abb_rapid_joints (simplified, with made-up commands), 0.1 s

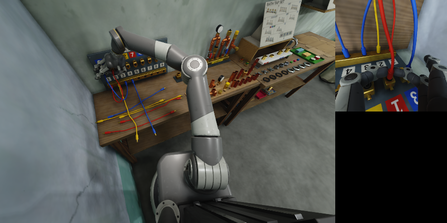R joints 8 67 84 67 -81 75 -71, 703 440 173, 18 48 -86, -34 85 40, 7, tips 0 -18 156, 30 95 177, 0 13 159, -30 95 176. Torso joints 634. Base. Camera 10 148 691, 56 -6 -83, -11 -99 0
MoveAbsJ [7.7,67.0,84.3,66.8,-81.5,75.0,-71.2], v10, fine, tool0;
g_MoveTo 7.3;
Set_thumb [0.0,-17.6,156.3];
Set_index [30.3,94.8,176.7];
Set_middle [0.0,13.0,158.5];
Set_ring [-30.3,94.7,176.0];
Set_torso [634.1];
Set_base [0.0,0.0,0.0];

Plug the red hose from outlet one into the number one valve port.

MoveAbsJ [6.6,67.4,83.7,64.5,-81.4,75.7,-72.8], v100, fine, tool0;
g_MoveTo 0.0;
Set_thumb [0.0,-6.3,150.6];
Set_index [30.3,94.7,176.8];
Set_middle [0.0,-4.9,148.4];
Set_ring [-30.3,94.3,176.1];
Set_base [0.2,0.0,0.0];
